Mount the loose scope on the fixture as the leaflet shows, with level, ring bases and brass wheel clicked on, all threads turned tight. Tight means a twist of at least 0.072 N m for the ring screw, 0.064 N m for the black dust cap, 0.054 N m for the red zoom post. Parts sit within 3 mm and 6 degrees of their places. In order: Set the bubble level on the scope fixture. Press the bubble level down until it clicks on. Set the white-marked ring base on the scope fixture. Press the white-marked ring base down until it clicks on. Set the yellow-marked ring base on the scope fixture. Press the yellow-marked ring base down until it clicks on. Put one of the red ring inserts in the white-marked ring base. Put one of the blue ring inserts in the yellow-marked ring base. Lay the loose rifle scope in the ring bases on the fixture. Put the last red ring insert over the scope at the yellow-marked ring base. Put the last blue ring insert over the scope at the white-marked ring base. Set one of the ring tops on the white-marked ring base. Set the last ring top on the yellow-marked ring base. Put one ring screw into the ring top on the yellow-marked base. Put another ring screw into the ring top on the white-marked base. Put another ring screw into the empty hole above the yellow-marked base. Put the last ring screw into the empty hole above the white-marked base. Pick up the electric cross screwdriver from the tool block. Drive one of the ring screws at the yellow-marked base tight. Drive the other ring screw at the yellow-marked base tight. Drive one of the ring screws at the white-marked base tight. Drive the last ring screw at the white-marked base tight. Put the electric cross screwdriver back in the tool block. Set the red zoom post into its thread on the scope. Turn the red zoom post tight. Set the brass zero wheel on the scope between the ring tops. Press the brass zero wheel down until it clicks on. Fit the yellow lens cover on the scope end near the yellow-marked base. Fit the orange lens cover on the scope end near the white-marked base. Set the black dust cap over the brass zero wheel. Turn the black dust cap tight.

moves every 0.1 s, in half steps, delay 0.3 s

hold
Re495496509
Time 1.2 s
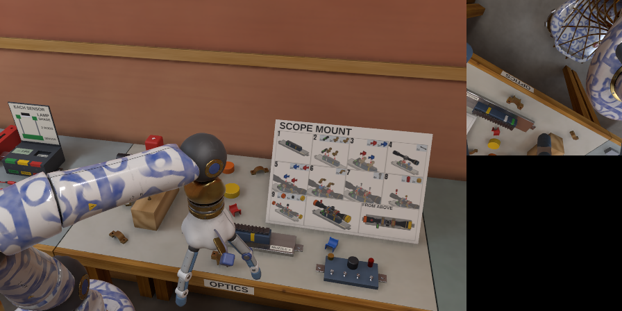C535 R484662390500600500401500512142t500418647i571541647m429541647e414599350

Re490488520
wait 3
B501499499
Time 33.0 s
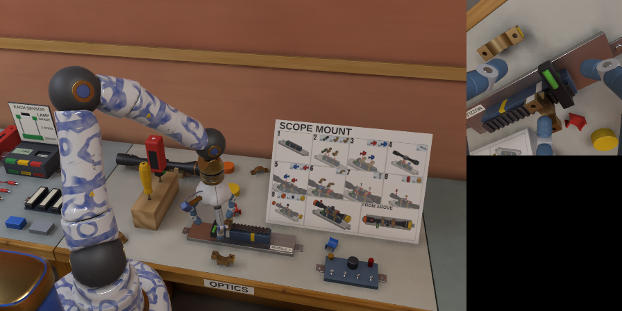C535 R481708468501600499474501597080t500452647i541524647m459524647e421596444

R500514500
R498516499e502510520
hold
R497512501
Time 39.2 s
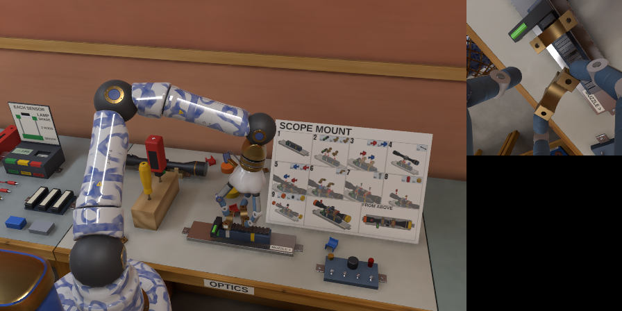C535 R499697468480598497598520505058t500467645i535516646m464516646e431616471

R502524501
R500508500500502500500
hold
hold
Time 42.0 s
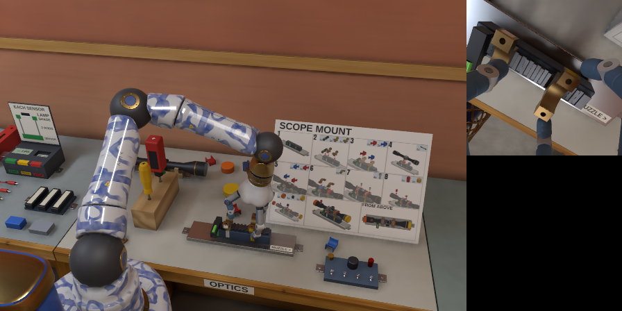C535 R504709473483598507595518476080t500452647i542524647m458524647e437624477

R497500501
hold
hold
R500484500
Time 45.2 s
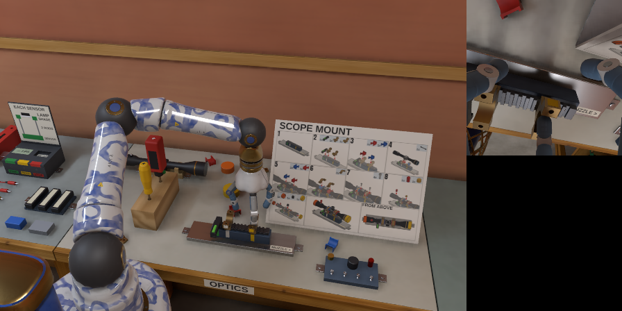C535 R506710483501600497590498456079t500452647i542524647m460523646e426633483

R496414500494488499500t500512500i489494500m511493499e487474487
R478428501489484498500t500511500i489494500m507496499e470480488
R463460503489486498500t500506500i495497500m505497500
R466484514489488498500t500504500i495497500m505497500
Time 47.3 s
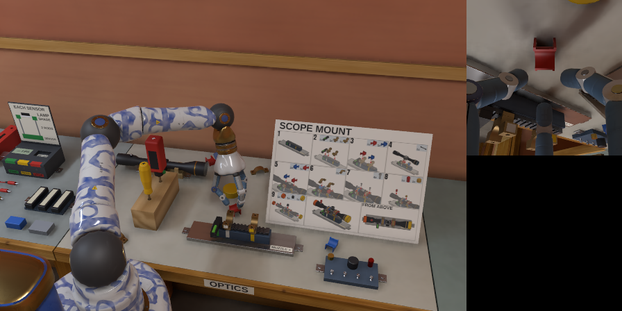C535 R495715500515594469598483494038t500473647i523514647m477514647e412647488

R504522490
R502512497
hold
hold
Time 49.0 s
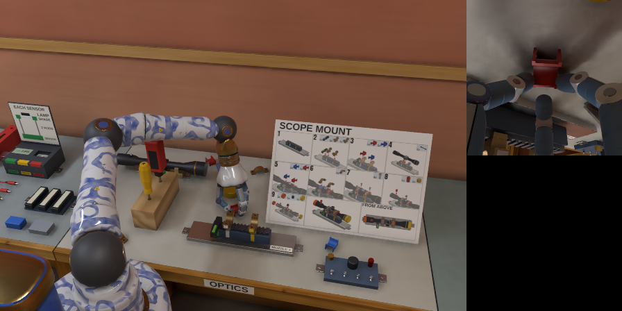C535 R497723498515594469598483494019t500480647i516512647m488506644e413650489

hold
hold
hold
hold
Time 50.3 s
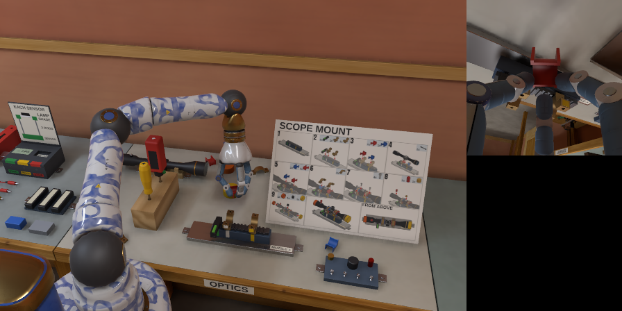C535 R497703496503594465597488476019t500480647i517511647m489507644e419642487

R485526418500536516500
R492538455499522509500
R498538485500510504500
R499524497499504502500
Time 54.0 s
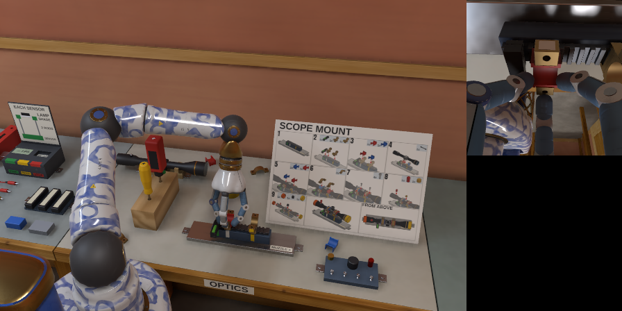C535 R488708471491593464574483435021t500480647i517512647m488507644e414640486

Rt500496500i504501500m493504501
Rm493504501
Ri502500500m494504502
Rt500498500m496502501
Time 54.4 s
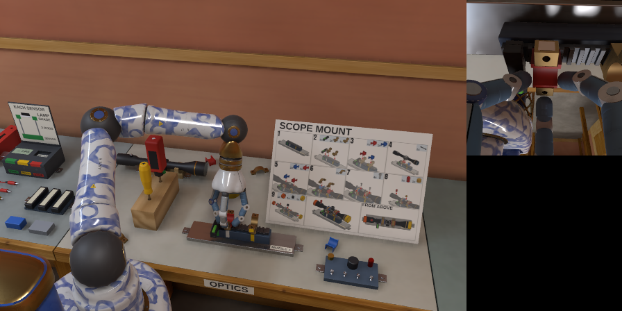C535 R489709471491593464574483435027t500476647i520513647m485508645e414640486

hold
R501498498
R499498497
hold
R499498497
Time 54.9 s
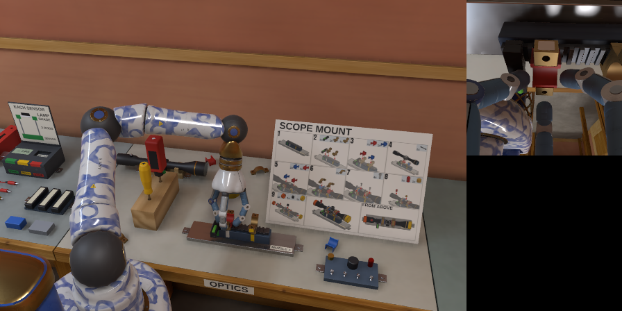C535 R489709471491593464574483435035t500475646i523514647m478512646e414640486

hold
hold
R500500500
hold
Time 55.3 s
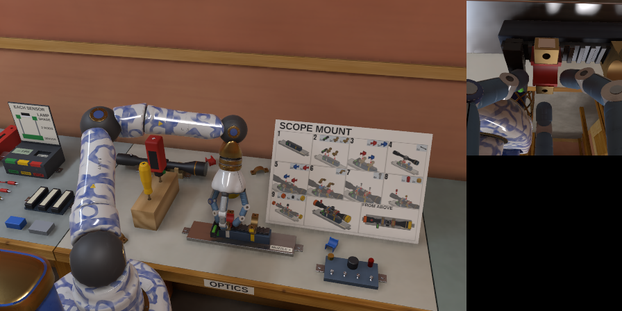C535 R488708471491593464574483435036t500474646i523514647m478513646e414640485

R500494500t500499500i501500499m499501500
R500482500
R500476500
R500478500
R500476500
R500466500e499494497
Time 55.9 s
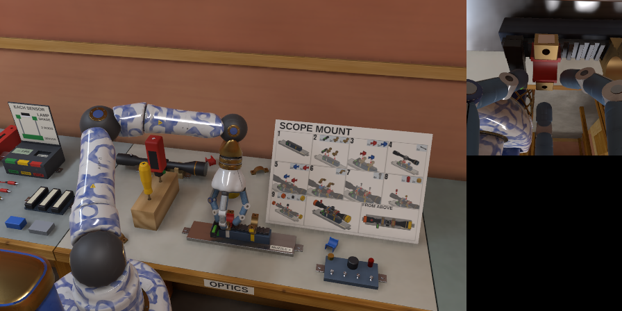C535 R488707471491593464574483435037t500473646i523513646m477513646e414639485

R500462500
R500466500
R500476500
hold
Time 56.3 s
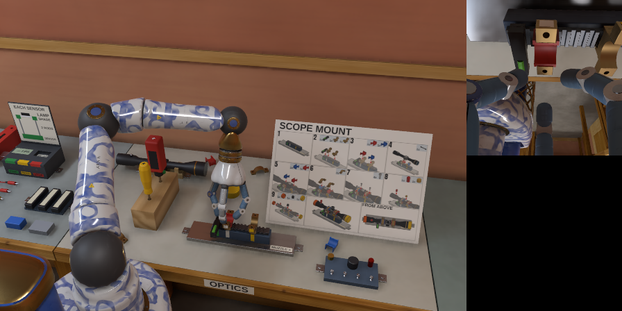C535 R489701471491593464574483435038t500473646i523514646m477513646e414637484

R500498500
hold
hold
B500503500
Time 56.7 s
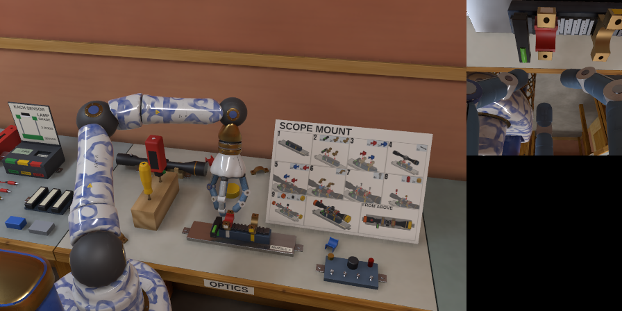C535 R488696471491593465574483435038t500473646i523514646m477513646e414635483

B500512500
B500525500
B500536500
B500542500
B500541500
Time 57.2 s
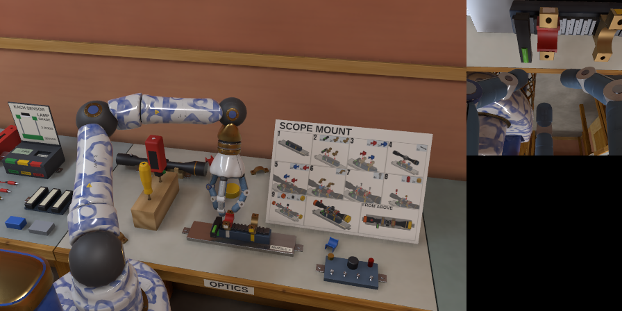C535 R487696471490593464574483435038t500473646i523514646m477513646e412635484

B500536500
B500526500
B500514500
hold
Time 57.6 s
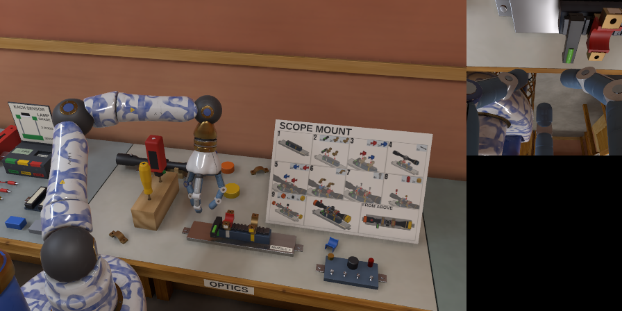C535 R473696474490593464574483435038t500473646i523514646m477513646e396635487

hold
hold
hold
hold
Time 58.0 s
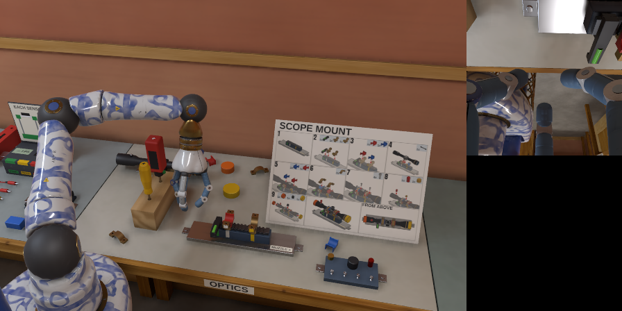C535 R464696476491593464574483435038t500473646i523514646m477513646e389635489

R505484499501498498500
R515472498503496495500
R551474494506490490500
R589484489511484486500
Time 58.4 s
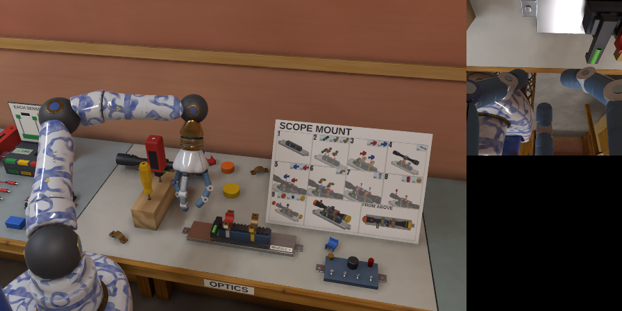C535 R464696476490593464574483435038t500473646i523514646m477513646e389635489

R615492484516478482500e560486497
R625496483519474476500e562484494
R630500483523470474500e562476484
R631500481527468472500e565466474
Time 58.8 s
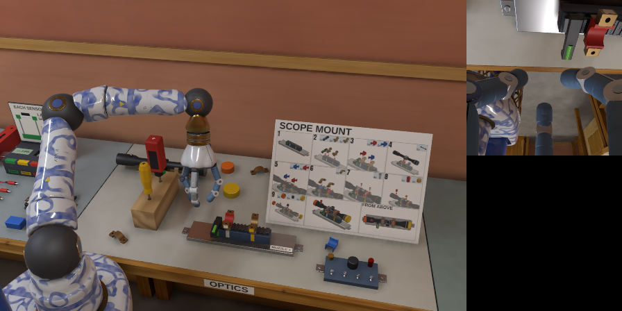C535 R474691475499595468577481440038t500473646i523514646m477513646e394631487

R632498480531464472500e571460464
R632498480533464473500
R635498479535464474500
R635498479536464475500e609464428
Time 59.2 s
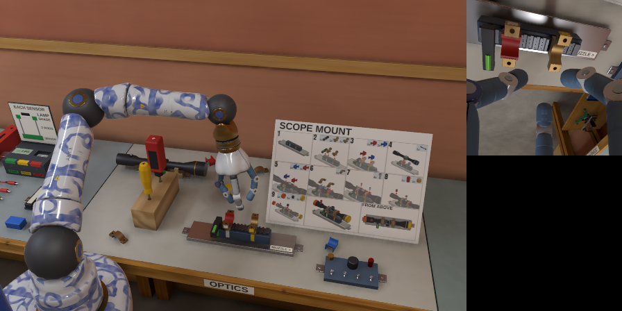C535 R502691472519597485585476453038t500473646i523514646m477513646e408627484

R633498478537464478500e620484426
R632502480536466482500e630508422
R625524480537468485500e632534421
R609552482533472488500
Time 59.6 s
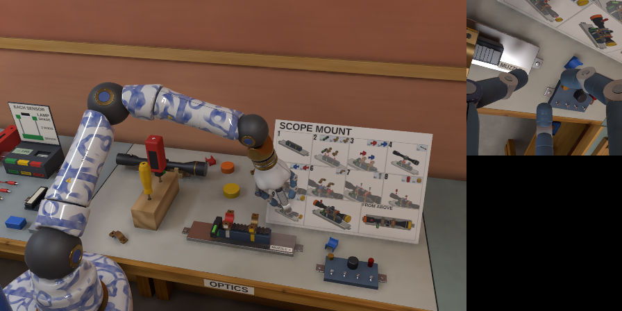C535 R530691469535593515591471470038t500473646i523514646m477513646e429619473

R574580487530476490500
R536596491526480492500
R512580496518486494500
R504554498509492496500
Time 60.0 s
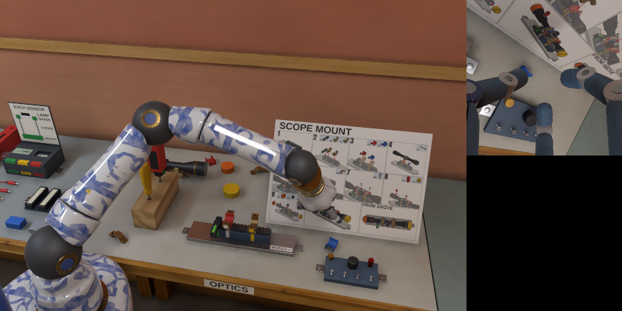C535 R555697466536582544593468483038t500473646i523514646m477513646e456625457

R499526502
hold
hold
R500500500
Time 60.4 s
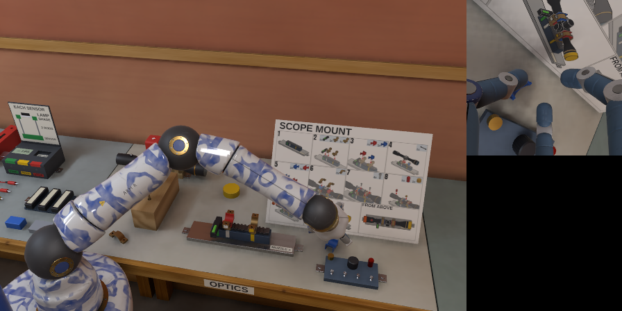C535 R560712465533575557594467489038t500473646i523514646m477513646e467634450

R500502500502502501500
R501510503502504501500
R500520507502506501500e499512513
R503532511500506500500
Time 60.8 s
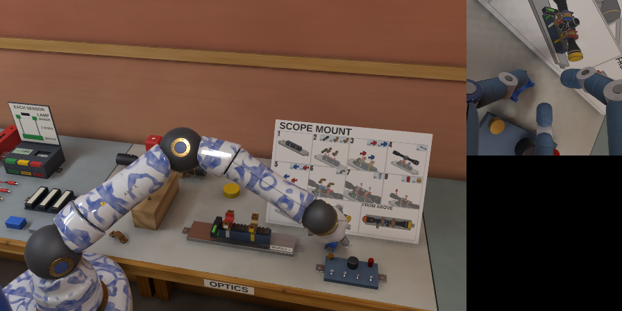C535 R560714465533574558594466489038t500473646i523514646m477513646e467635450

R507540516500506500500
R508534514
R505526510500502500500
R504512505
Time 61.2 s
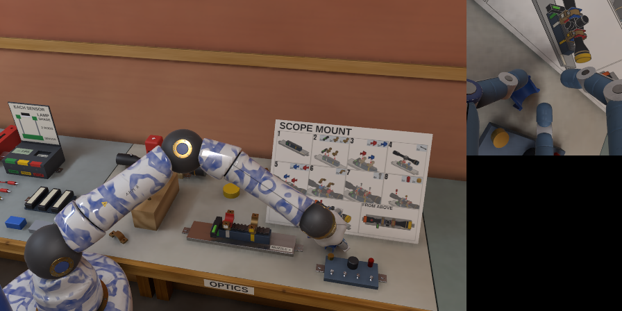C535 R560718467535574557593467486038t500473646i523514646m477513646e468637452

hold
hold
hold
Rt500505500i496498500m504498500
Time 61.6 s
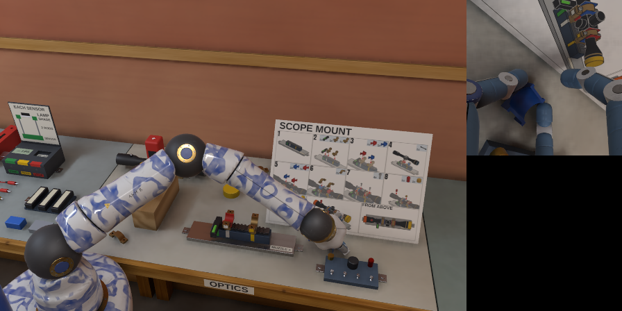C535 R562723469536574557593467484038t500473646i523514646m477513646e469641453

Rt500511500i491495500m509495500
Rt500502499i498499499m502499499
Rt500504498i494497498m506496498
hold
Rt500505499i495497499
hold
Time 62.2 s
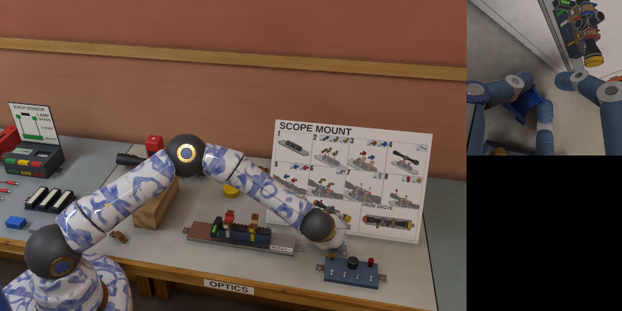C535 R562723469536574557593467484027t500478646i518511646m481512646e469641453

Rm503496499
hold
Rm503495498
hold
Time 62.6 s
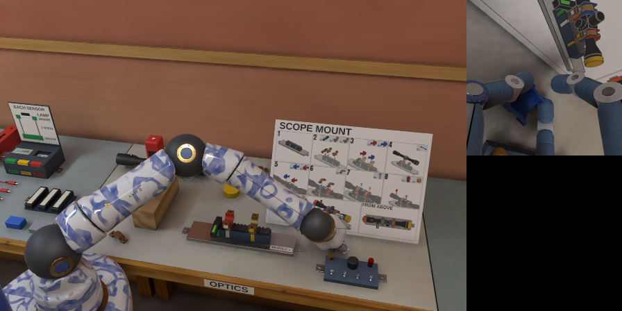C535 R562723469536574557593467484022t500479646i514508644m483511646e469641453

hold
hold
hold
R500484500
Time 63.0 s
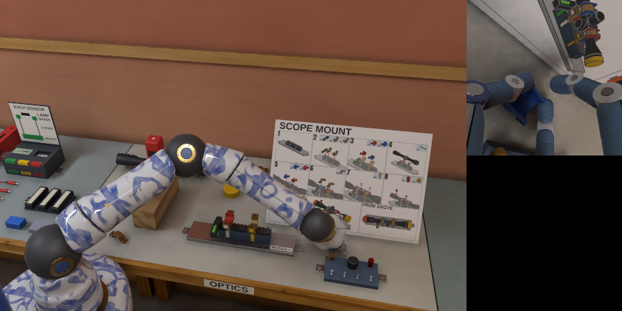C535 R562723469536574557593467484021t500479646i513508644m483511646e469641453

R497470501
R487464502502496501500
R470464503502494504500
R438462506505488508500
R404458512507482511500e458444507
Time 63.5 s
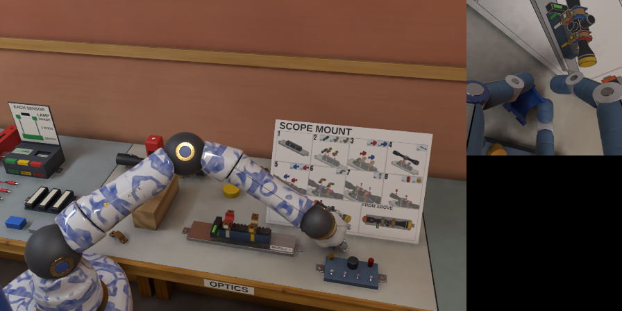C535 R562720469536574557593467484021t500479646i513508644m483511646e468639453

R384456513509476515500m503494499e456442503
R376454515512472519500e455442496
R373452516511472521500e455442493
R376454515508472521500e453446492
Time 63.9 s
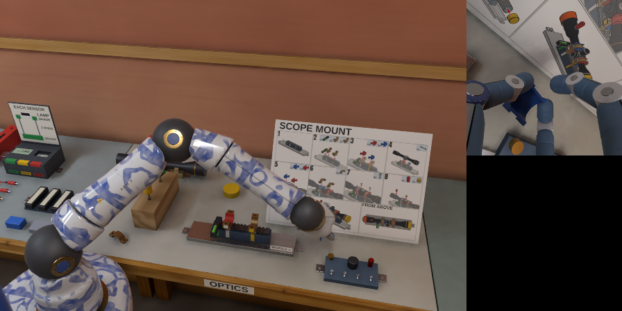C535 R549712471528573562595472490021t500479646i513508644m483511646e462629453

R394462513504478516500e455454493
R418474511503484511500
R452494506503490507500
R482512503
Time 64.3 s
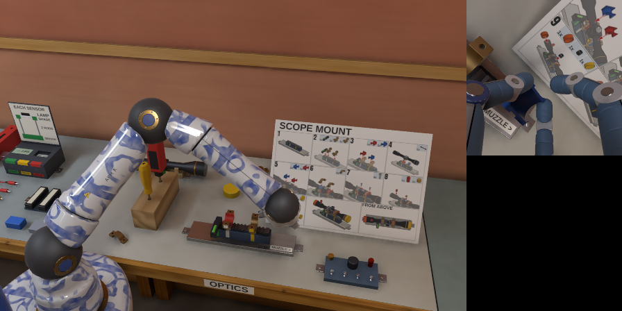C535 R525704474509571570598483504022t500479646i513508644m482511647e452617452

R497514501
R500506500499498502500
hold
hold
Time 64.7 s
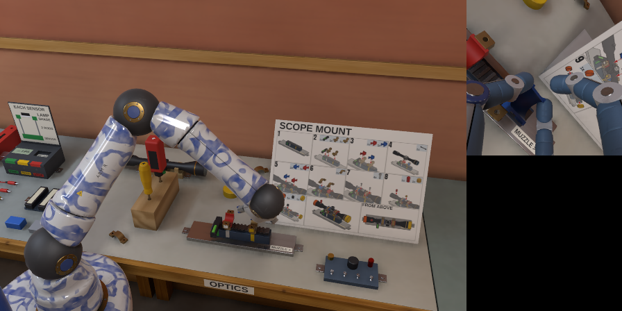C535 R510701476498569572598489513022t500479646i513508644m482511647e447612452

R498508503494506499500
R495516504489512498500
R495516504
R497510501
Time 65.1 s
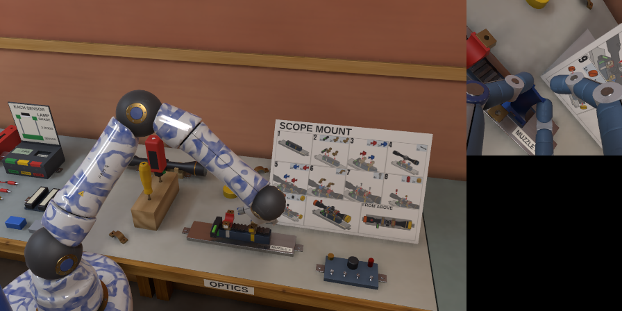C535 R510701476497570572598490514022t500479646i513508644m482511647e448613452

R496506500
R492502502499500497500
R491502504495500485500
R491502504492500471500
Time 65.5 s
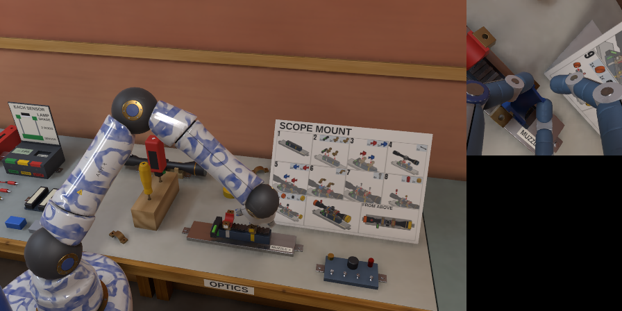C535 R510704476501573568599489510022t500479646i513508644m482511647e445612454

R489502503493498465500
R492504502494496468500m504494497e465482504
R495510501495494481500
R499514502
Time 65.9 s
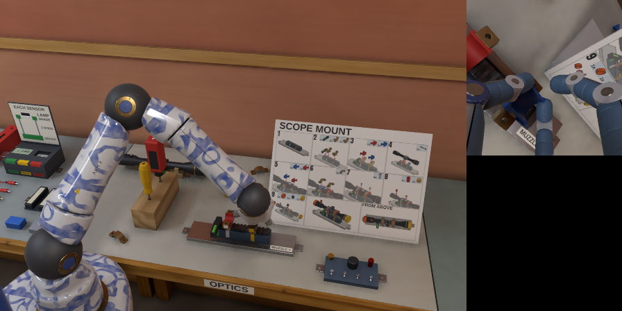C535 R508705476506574567598482510022t500480646i513508644m482511647e441609454

R503514499500498500500
R501512498500498500500
R500510500
hold
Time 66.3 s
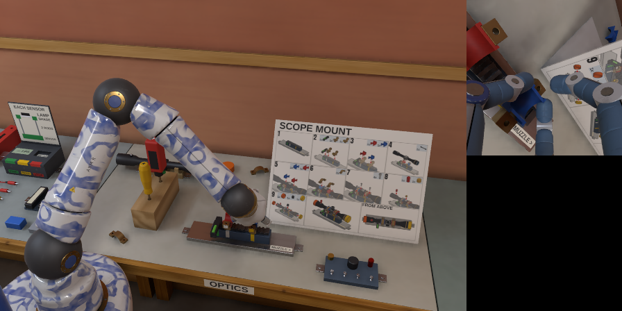C535 R507707477518574564593465514022t500479646i513508644m482510646e437608455

hold
R498502503495500501500
R498504503489500503500
hold
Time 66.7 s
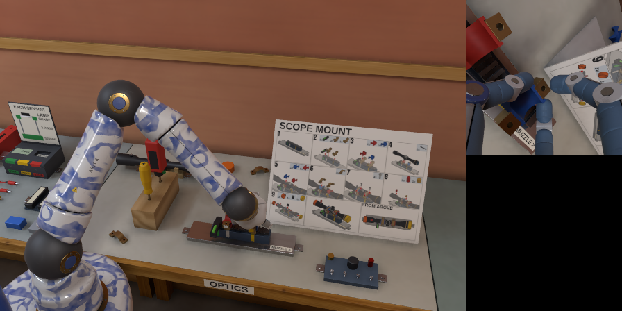C535 R507709476517574565593465515022t500479646i513508644m482510646e438609455

hold
hold
Rt500501500m502497499
Rt500501500m500500501
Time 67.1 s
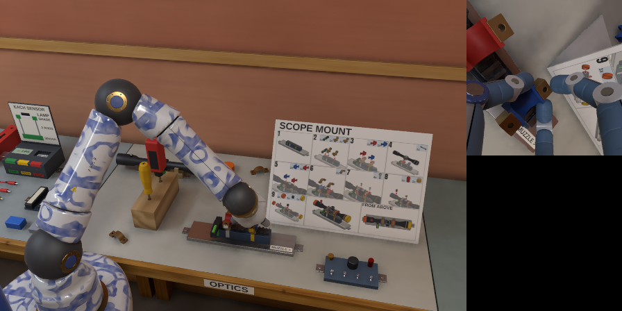C535 R507709477516578561593467517022t500479646i513508644m482510646e437609456

Rt500499500i501501500m499500500
Rt500498500i502501500m498501500
Rt500497500i503502500m498501499
Rt500497500i503502500m497501500
Rm498501500
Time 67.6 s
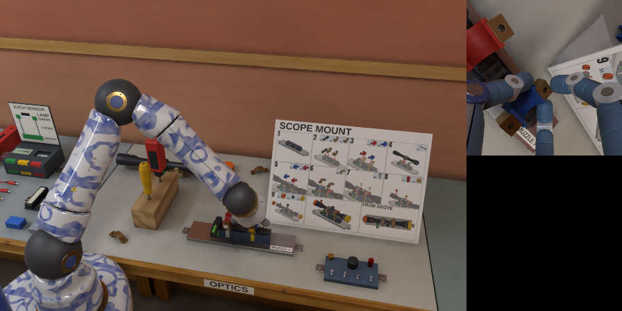C535 R507709477516578561593467517023t500479646i514508644m481512647e437609456

Ri504502501
R500498500t500499500i505502502
R501498503i505502502m499500500
R501498503i503502501
hold
